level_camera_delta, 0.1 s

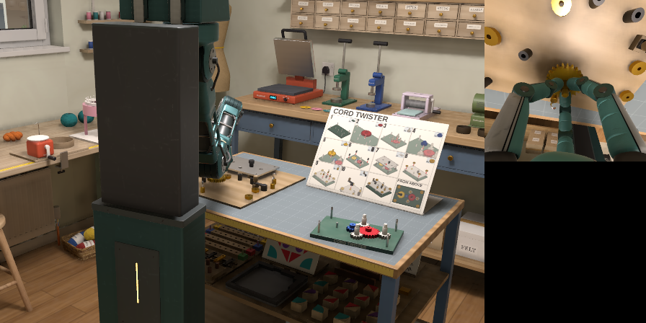R -73 584 1789, 1 100 0, 62 0 -78, 8, tips 0 -12 152, 10 6 152, -12 7 152. Base. Camera 651, 1 29 96, 100 -2 0

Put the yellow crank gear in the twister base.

R522474480500507500492t500511494i484490490m515492491 B500500500
